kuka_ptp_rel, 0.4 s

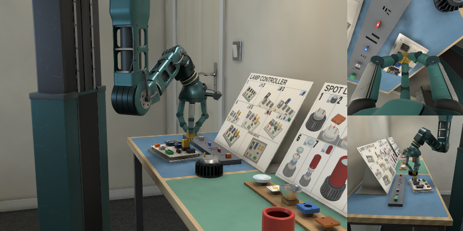R joints -79 -9 129 -21 -88 -148, 166 262 101, -4 -3 -100, -74 -67 5, 14, tips 0 -14 152, 14 8 152, -14 8 152. Torso joints 744. Base. Camera 508 -1041 378, -29 94 -17, 96 29 -1

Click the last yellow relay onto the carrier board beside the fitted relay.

PTP_REL {A1 -0.22, A2 -1.23, A3 -2.82, A4 -0.33, A5 3.93, A6 1.66}
GRIP(0.4)
